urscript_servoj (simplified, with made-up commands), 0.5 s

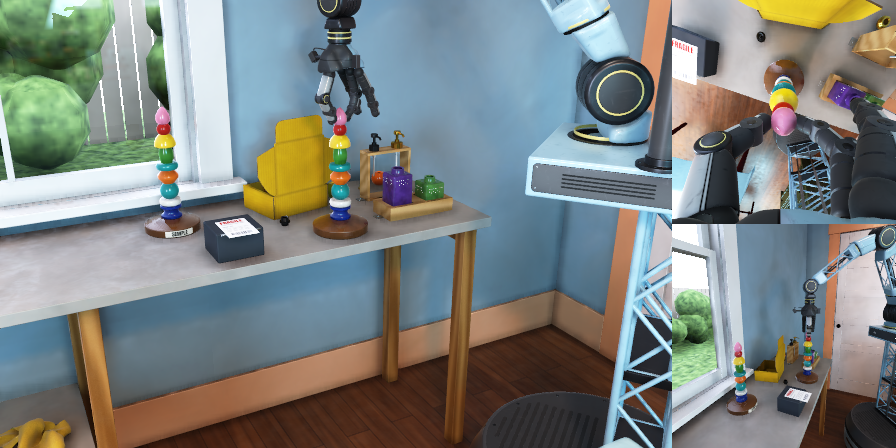R joints -18 28 -23 103 14 52 97, 702 3 317, 0 0 -100, -31 -95 0, 29, tips 0 -28 175, 30 95 177, 0 25 178, -30 99 175. Torso joints 566. Camera -99 1554 666, 44 -83 -35, -89 -46 -1
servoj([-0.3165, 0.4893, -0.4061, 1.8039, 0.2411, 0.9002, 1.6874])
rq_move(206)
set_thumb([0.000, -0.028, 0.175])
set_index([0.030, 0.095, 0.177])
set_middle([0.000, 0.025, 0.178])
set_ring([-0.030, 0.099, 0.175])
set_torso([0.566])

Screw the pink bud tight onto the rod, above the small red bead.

servoj([-0.4785, 0.5346, -0.6295, 1.8046, 0.3906, 0.9279, 2.5232])
rq_move(231)
set_thumb([0.000, -0.009, 0.169])
set_middle([0.000, -0.003, 0.166])
